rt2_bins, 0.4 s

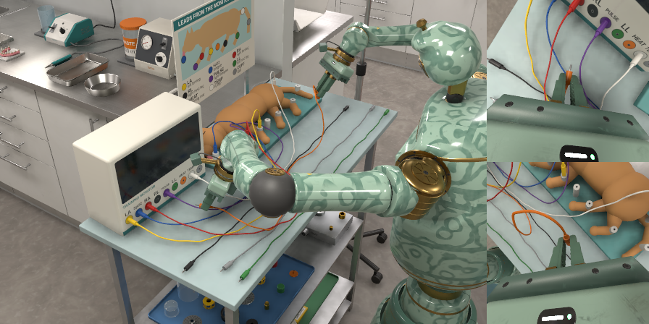R 542 -270 142, 35 41 -84, 85 -51 11, 10. L 569 317 73, 42 16 -89, 36 -93 0, 10. Base. Camera -141 1184 1003, 46 -67 -58, -83 -55 -2

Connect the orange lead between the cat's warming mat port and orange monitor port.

0 158 162 119 181 112 108 254 154 101 129 126 127 74 255 128 128 128
